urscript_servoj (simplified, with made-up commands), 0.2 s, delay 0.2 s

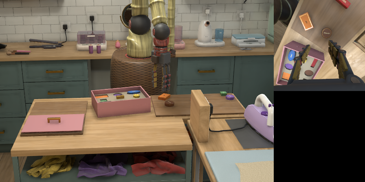R joints -12 5 36 102 -1 36 62, 500 101 117, 0 -1 -100, 75 67 -1, 65. Torso joints 271. Camera 2557 -9 829, -94 0 -34, 0 100 -1
servoj([-0.2160, 0.0932, 0.6290, 1.7865, -0.0183, 0.6356, 1.0734])
rq_move(130)
set_torso([0.271])

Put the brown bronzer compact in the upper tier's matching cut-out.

servoj([-0.3095, 0.1797, 0.6560, 1.7328, -0.0093, 0.5808, 0.8579])
